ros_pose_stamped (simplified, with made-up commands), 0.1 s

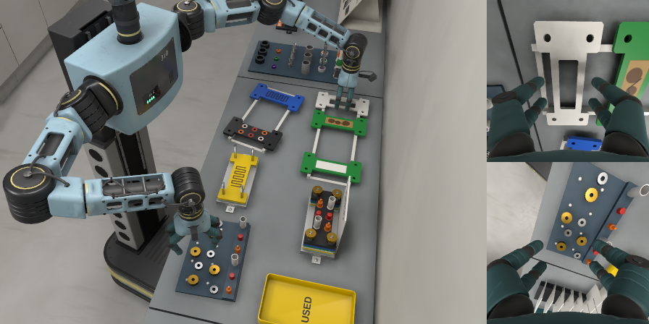R 415 -298 132, 0 0 -100, 77 64 0, 67, tips 19 -42 127, 19 42 127, -19 41 127, -19 -41 127. L 529 501 39, 0 0 -100, 23 -97 0, 67, tips 19 42 131, 19 -42 131, -19 -42 131, -19 42 131. Base. Camera 799 -768 1115, -31 58 -75, 88 47 1
right_pose: {position: {x: 0.4154, y: -0.2984, z: 0.1316}, orientation: {x: 0.422, y: 0.906, z: 0.000, w: 0.000}}
right_gripper: {position: 0.0671}
right_thumb: {thumb_x: 0.0186, thumb_y: -0.0417, thumb_z: 0.1266}
right_index: {index_x: 0.0186, index_y: 0.0416, index_z: 0.1270}
right_middle: {middle_x: -0.0186, middle_y: 0.0415, middle_z: 0.1269}
right_ring: {ring_x: -0.0186, ring_y: -0.0415, ring_z: 0.1269}
left_pose: {position: {x: 0.5291, y: 0.5014, z: 0.0390}, orientation: {x: 0.993, y: 0.118, z: -0.001, w: 0.001}}
left_gripper: {position: 0.0669}
left_thumb: {thumb_x: 0.0186, thumb_y: 0.0415, thumb_z: 0.1307}
left_index: {index_x: 0.0186, index_y: -0.0415, index_z: 0.1310}
left_middle: {middle_x: -0.0186, middle_y: -0.0417, middle_z: 0.1309}
left_ring: {ring_x: -0.0186, ring_y: 0.0416, ring_z: 0.1309}
base: {forward: 0.0000, left: 0.0000, turn_left: 0.000}

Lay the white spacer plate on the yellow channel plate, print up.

right_pose: {position: {x: 0.4157, y: -0.2981, z: 0.1315}, orientation: {x: 0.422, y: 0.906, z: 0.000, w: 0.000}}
right_gripper: {position: 0.0676}
right_thumb: {thumb_x: 0.0186, thumb_y: -0.0417, thumb_z: 0.1271}
right_index: {index_x: 0.0186, index_y: 0.0422, index_z: 0.1271}
right_middle: {middle_x: -0.0186, middle_y: 0.0422, middle_z: 0.1271}
right_ring: {ring_x: -0.0186, ring_y: -0.0422, ring_z: 0.1271}
left_pose: {position: {x: 0.5288, y: 0.5010, z: 0.0224}, orientation: {x: 0.993, y: 0.118, z: 0.000, w: 0.001}}
left_gripper: {position: 0.0671}
left_thumb: {thumb_x: 0.0186, thumb_y: 0.0417, thumb_z: 0.1307}
left_index: {index_x: 0.0186, index_y: -0.0414, index_z: 0.1310}
left_middle: {middle_x: -0.0186, middle_y: -0.0425, middle_z: 0.1309}
left_ring: {ring_x: -0.0186, ring_y: 0.0420, ring_z: 0.1309}
base: {forward: -0.0001, left: -0.0003, turn_left: 0.000}
